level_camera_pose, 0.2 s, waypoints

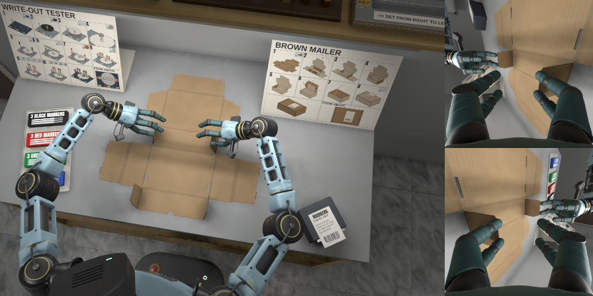R -70 1230 485, -81 58 14, -57 -82 8, 54, tips 19 -34 131, 19 37 131, -19 37 131, -19 -34 131. L -249 1230 515, 81 58 -13, -57 82 10, 54, tips 19 33 131, 19 -36 131, -19 -36 131, -19 34 131. Base. Camera 2165, -2 94 33, 100 2 0
R482807371419558514443418508054t500500500i500500500m500500500r500500500 L438807379581558487443582510054t500500500i500500500m500500500r500500500 B500500500

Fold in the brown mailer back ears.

R476818373416553514448415509078t500477499r500477499 L445818378584553486448585508077t500524498r500523499
